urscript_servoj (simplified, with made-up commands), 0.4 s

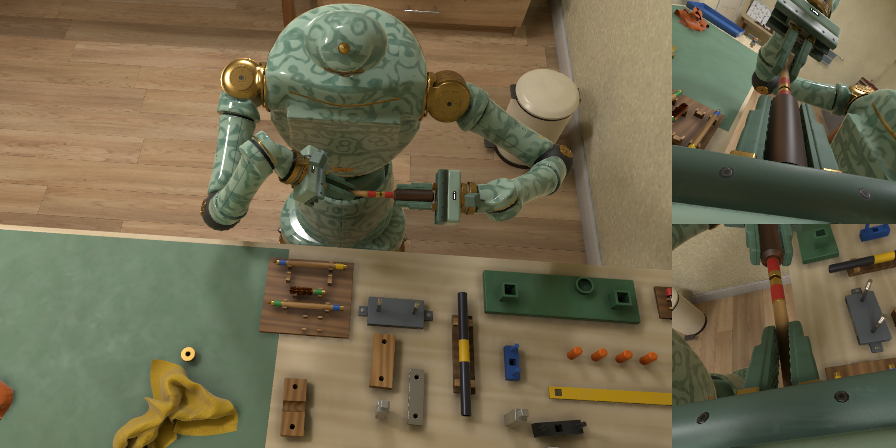R joints 82 8 -25 120 -137 126 -41, 427 24 266, -2 80 -59, 100 3 0, 11. L joints 49 64 -16 130 -50 55 133, 424 138 259, 2 -100 0, -94 -2 33, 25. Torso joints 163. Base. Camera 1042 39 1295, -46 -3 -89, -7 100 0
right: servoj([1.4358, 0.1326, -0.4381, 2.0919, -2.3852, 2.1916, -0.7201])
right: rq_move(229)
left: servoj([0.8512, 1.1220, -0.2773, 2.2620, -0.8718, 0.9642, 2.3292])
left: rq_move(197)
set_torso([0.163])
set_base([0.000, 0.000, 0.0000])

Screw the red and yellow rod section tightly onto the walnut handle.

right: servoj([1.4382, 0.1285, -0.4425, 2.0885, -2.3883, 2.1893, -0.7187])
right: rq_move(254)
left: servoj([0.8028, 0.9833, -0.1568, 2.2640, -1.0603, 1.0758, 1.6010])
left: rq_move(255)
set_base([0.000, 0.000, 0.0001])
